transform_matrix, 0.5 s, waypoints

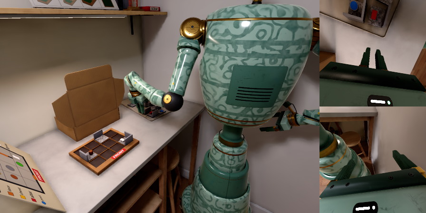R 112 -198 878, 55 65 -53, 83 -48 27, 110. L 89 513 905, 18 -12 -98, -49 -87 1, 16. Base. Camera -834 234 1411, 88 16 -45, 17 -98 -1
right matrix: 0.084 0.834 0.546 0.112 0.586 -0.485 0.650 -0.198 0.806 0.265 -0.529 0.878; gripper: 0.110
left matrix: 0.854 -0.488 0.182 0.089 -0.474 -0.873 -0.116 0.513 0.215 0.013 -0.976 0.905; gripper: 0.016
base: 0.000 0.000 0.000

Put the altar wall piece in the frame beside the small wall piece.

left matrix: 0.816 -0.510 0.272 0.170 -0.481 -0.860 -0.168 0.445 0.320 0.006 -0.947 0.889
